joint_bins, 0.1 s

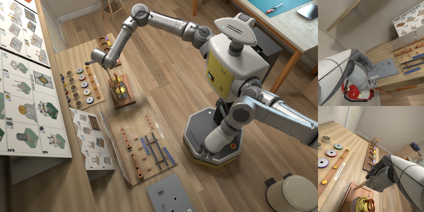R joints 92 68 -103 88 82 -96 139, 671 -506 1031, 0 1 -100, -22 -97 -1, 2, tips 17 41 134, 27 59 136, 6 59 134, -11 46 60. L joints 46 115 -8 144 100 -81 75, 426 361 1255, 0 0 -100, -96 -27 0, 35, tips 14 -25 134, 26 -77 136, 7 -77 135, -11 -43 71. Torso joints 726. Base. Camera 660 554 2061, -15 -50 -85, -90 42 -8

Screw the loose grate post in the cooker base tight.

128 128 128 128 128 129 127 0 128 125 129 128 130 128 128 129 128 128 128 129 128 128 128 128 128 128 128 86 128 128 128 128 128 128 128 128 128 128 128 128 128 128 128 128
